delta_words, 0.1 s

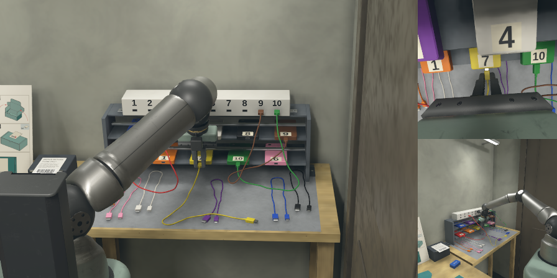R -55 890 1847, 2 98 22, 100 0 -9, 11. Camera 978, -1 40 91, 100 3 0

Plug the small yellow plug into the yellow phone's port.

R right 1 away 11 tipaway 1 close 11
